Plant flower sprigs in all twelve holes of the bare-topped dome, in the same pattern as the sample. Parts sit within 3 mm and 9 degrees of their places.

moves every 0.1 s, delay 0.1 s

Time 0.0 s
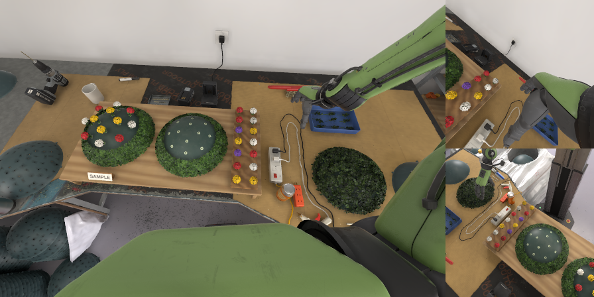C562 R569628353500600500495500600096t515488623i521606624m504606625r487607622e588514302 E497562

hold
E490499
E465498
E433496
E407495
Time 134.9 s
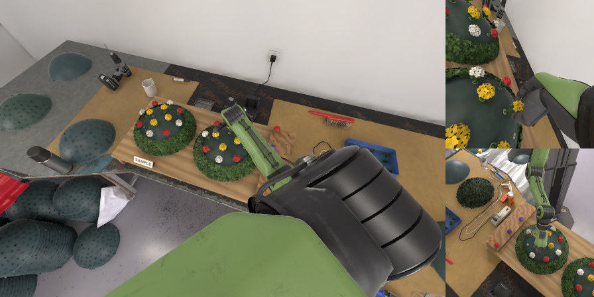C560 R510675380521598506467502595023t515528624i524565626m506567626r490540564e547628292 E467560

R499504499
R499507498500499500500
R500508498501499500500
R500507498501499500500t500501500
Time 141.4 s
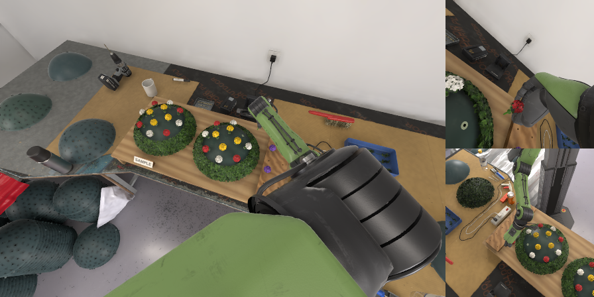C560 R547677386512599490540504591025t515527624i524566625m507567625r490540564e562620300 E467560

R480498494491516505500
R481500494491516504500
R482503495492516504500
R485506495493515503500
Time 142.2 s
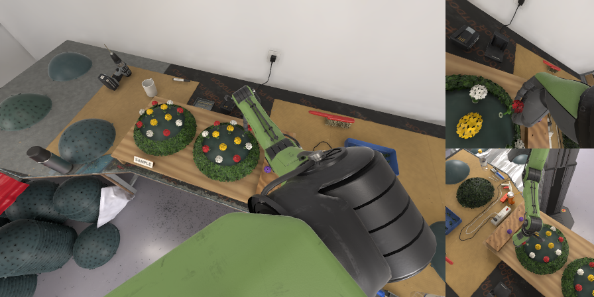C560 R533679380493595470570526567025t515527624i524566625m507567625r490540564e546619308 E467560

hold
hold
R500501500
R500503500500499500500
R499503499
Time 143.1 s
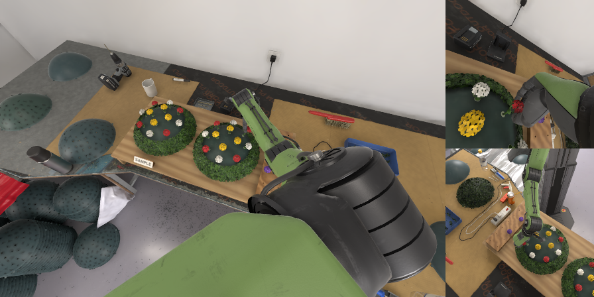C560 R533681380493595471568526568025t515527624i524566625m507567625r490540564e546619308 E467560

R498502499501498501500
hold
R499500500
hold
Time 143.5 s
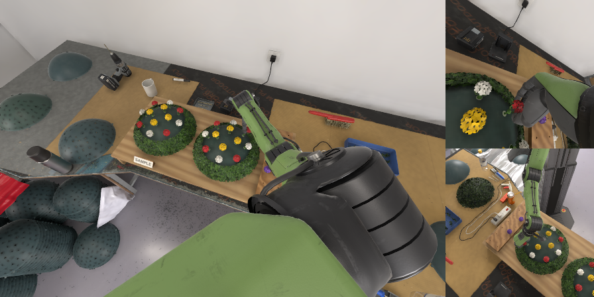C560 R532682380493596472567526570025t515527624i524566625m507567625r490540564e546620307 E467560

hold
R498503499501498501500
R497506498502496501500
R497507497503495501500
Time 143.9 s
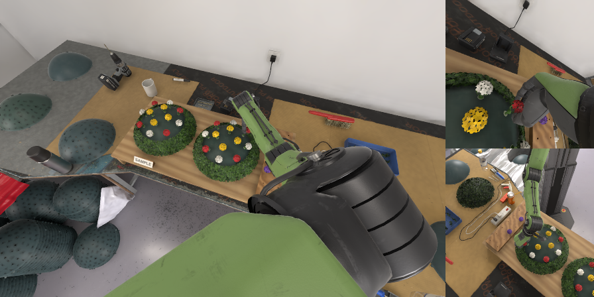C560 R531683380493596472565525571025t515527624i524566625m507567625r490540564e546620306 E467560

R497506497503495501500t500501500
hold
R499501500500500500500t500499500i500501500m500501500
R500499501t500497500i500503500m500503500
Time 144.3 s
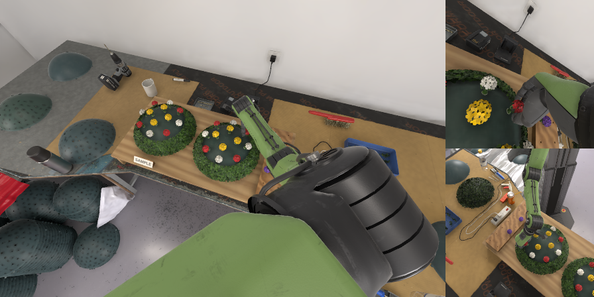C560 R531685379493597475561524575025t515527624i524566625m506567625r490540564e547622304 E467560

Rt500496500i500504500m500504500
Rt500493500i500508500m500508500
Rm500506500r500500501
Rr500500502
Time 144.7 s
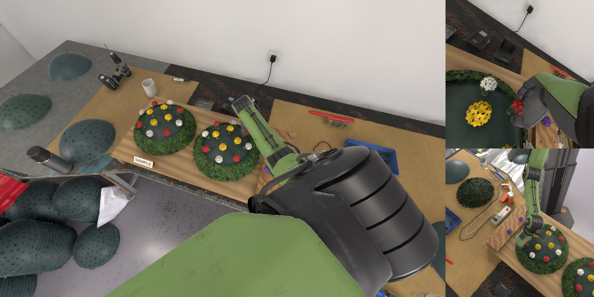C560 R531684379493596475562524575033t515523624i524571625m507571625r490540564e547622304 E467560

hold
R500498500501500500500t500495500i500505500m500504500
R503493501503498500500t500487500i500513500m500513500
R508487502505497498500t500487500
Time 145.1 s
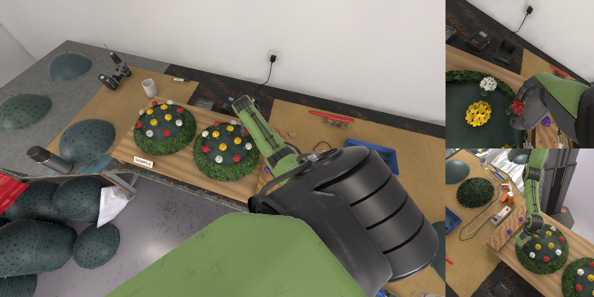C560 R531684379493597476561523575045t515517624i524577625m507577626r490540566e547622303 E467560

R515480501505497496500
R523476499504497494500
R533475497504497492500
R540477495504498490500
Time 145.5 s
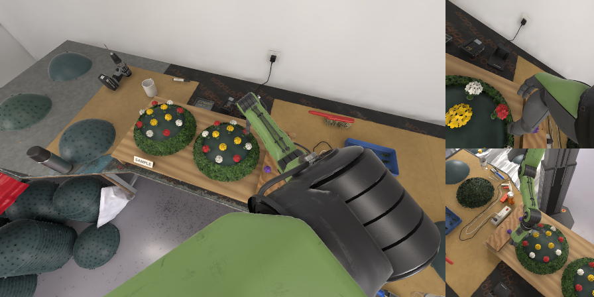C560 R537677380499598481559516579067t515506624i524588625m507588625r490540566e555621301 E467560

R544480493504498489500
R545483492504498489500
R546486492503499489500
R545489493503499489500
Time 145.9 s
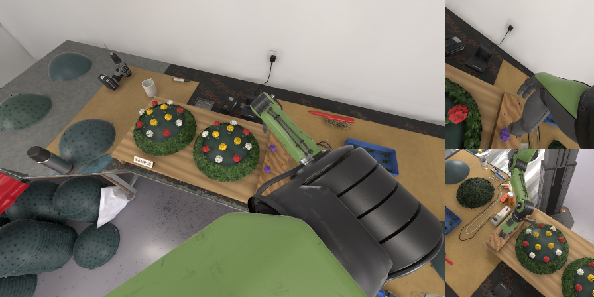C560 R556668377514598488558502582067t515505624i524588625m507588625r490540566e570617297 E467560

R541494494502498490500
R534499494501498492500
R523505496
R513508498500499498500
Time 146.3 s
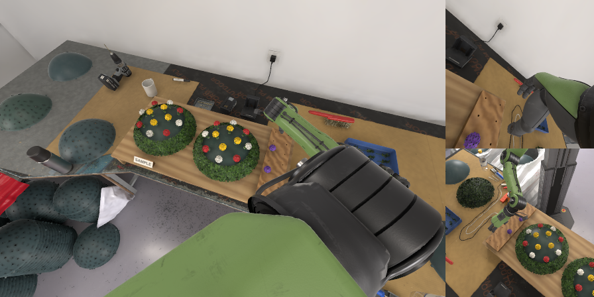C560 R574665375529595491555491583067t515505624i524588625m507588625r490540566e583611294 E467560

R505505499
hold
hold
R500500500
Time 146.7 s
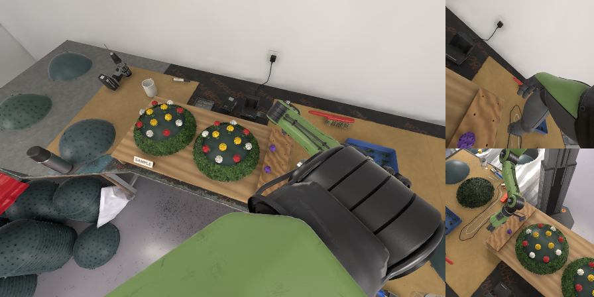C560 R577667374530595492554490583067t515505624i524588625m507588625r490540566e585610293 E467560

hold
hold
hold
hold
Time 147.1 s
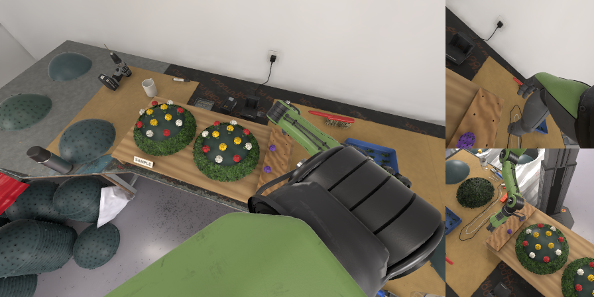C560 R577667374530595492554490583067t515505624i524588625m507588625r490540566e585610293 E467560

hold
hold
hold
hold
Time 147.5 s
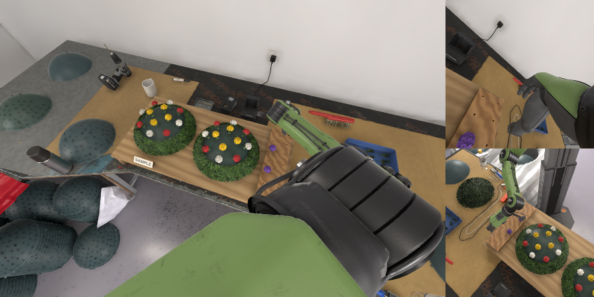C560 R577667374530595492554490583067t515505624i524588625m507588625r490540566e585610293 E467560

done
